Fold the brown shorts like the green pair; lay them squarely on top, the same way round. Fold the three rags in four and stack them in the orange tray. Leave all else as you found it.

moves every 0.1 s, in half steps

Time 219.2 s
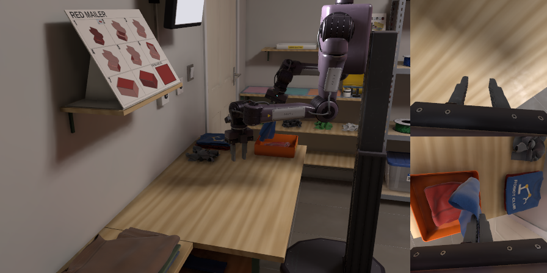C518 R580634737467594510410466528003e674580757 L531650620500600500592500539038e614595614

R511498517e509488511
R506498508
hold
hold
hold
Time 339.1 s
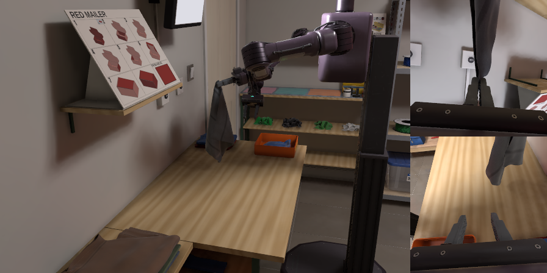C518 R552632718479571433405500530045e630538780 L510580674404526487514500401003e545540597

hold
hold
hold
hold
R501498492498502501500
R500500487498506501500
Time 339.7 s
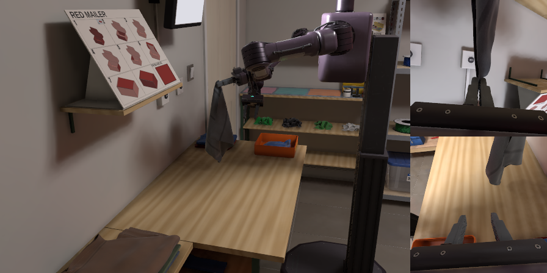C518 R552632718478571433405500530045e630539780 L510580675404526487514500401003e545540597

R502502483498510501500
R501502479498514504503
R501502473498516504500
R501504470498520504504
R500504466497522505500
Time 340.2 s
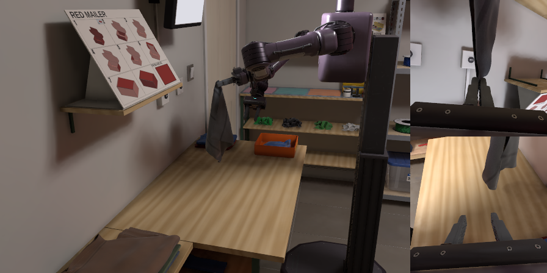C518 R552634712467569435410498544046e634542780 L510580675404526487514500401003e545540597

R501506460497524505506
R500506459497528505500
R500506456495530507500
R501506455495532507500e495526491
R500506453495532507505
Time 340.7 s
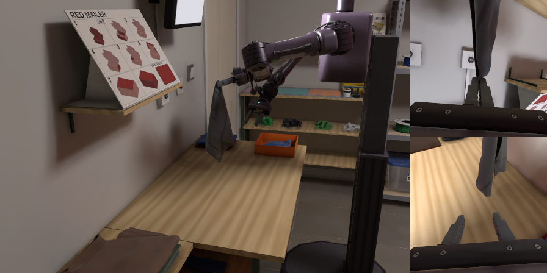C518 R552636702449564443423496564052e636548779 L510580674404526487514500401003e545540597

R499506454496532508500
R501508455496532508500
R503508456495532507500
R503506456495530507505
R501506455496532508500
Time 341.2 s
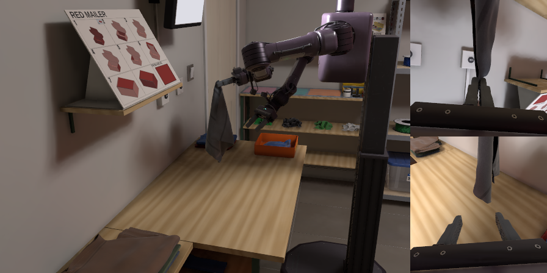C518 R551638689428558461449495586062e634560774 L510580674404526487514500401003e545540597

R503506456496532508500
R502508459497530505500e476558452 L500500497500502500500
R504508461497530505504
R502506462497528505500
R505506465497526505500 L503498497
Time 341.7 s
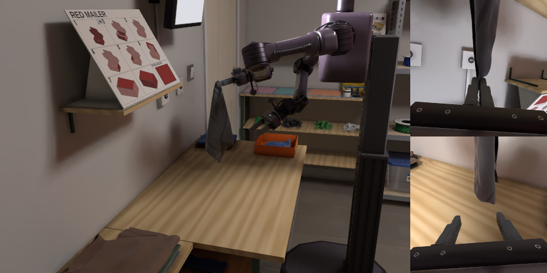C518 R552640678417553481476497597066e629577760 L510580674404526487513500401003e545540597

R503504469498524507500
R506504472498520507503
R504504476497518505500
R503504479498518504500
R502502480500514503500e489522455
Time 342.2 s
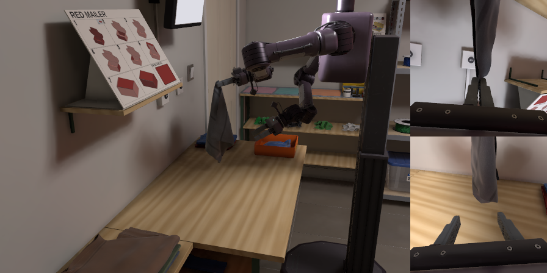C518 R552642671412548497496499600069e627588744 L510580674404526487513500401003e545540597

R504500483498512501500e489516462
R503500487498510501500
R502500490498508501500
hold
hold
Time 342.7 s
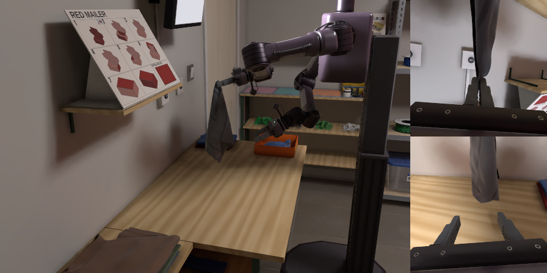C518 R552642668412547503504500600069e626592737 L510580674404526487513500401003e545540597

R503500500
hold
L503498500
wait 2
L503498500500504500500
L504498499500510500500
L503498497498512501500
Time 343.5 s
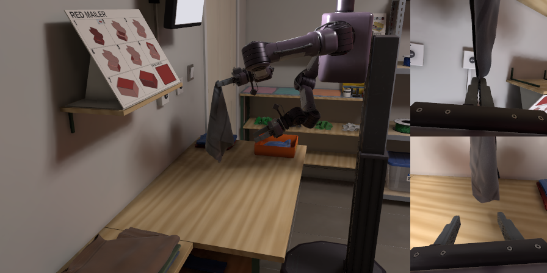C518 R552642668412547503504500600069e626592737 L510580674404526491510501400003e545540595

L503498497498514501500
L503498497500516500500
L504498499500518500500
L504500499500522500500
L504498499500524500500
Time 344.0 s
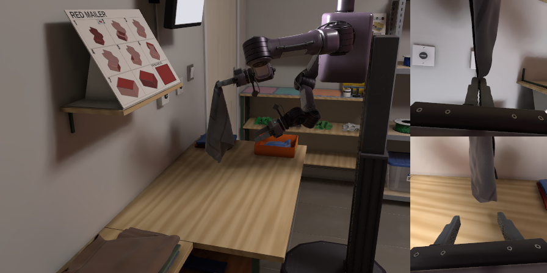C518 R552642668412547503504500600069e626592737 L510580674404526507493500400003e546534588

L504498499500528500500
L504498499500530500500
L506498501500532500500
L506500501500532500500e508444478
L506500501499532498500
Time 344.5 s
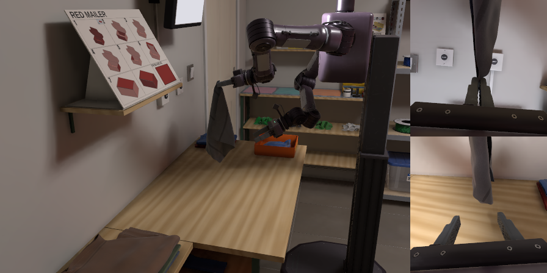C518 R552642668412547503504500600069e626592737 L511580674409526534465500406003e548520580

L504500499499532498500
L506498501500534500500e517468470
L506498501500534500500e521494457
L506498501501534502500e522512445
L504500499501534502500e525516443
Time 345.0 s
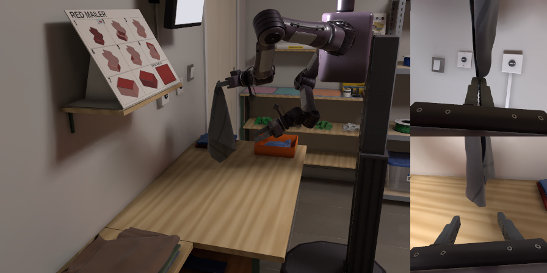C518 R552642668412547503504500600069e626591737 L511580674423526558440500420003e553514569

L506498501500534500500e529516445
L507498502500532500500e527516451
L507498502500532500500e525516461
L507498502500532500500e523516465
L507498499500530500500e520514473
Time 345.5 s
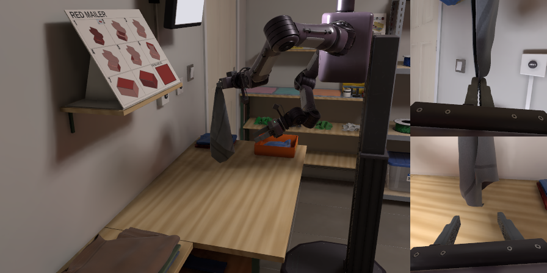C518 R552642667412547503504500600069e626592737 L512580674446526580417500444003e561519556

L507500499500528500500e515516480
L506500501500526500500e510516487
L506498501500524500500e506516492
L506498501500522500500
L504496502500520500500e502512496
